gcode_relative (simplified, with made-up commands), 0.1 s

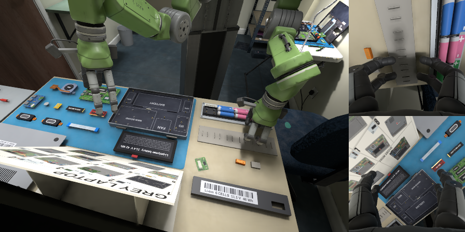R 333 -518 1027, 17 -21 -96, -94 -34 -9, 126, tips 18 -74 147, 18 74 147, -18 74 147, -18 -74 147. L 459 -50 867, -1 -2 -100, -83 56 0, 45, tips 18 32 136, 18 -29 130, -18 -29 130, -18 29 130. Base. Camera 709 -392 1337, -63 15 -76, 23 97 1

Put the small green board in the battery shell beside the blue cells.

T2 G91 G1 X6.7 Y-2.0 Z-0.6 A0.2 B-0.2 C-7.1 S44.4
T2 M100 (thumb) 0.0 -1.9 -0.8
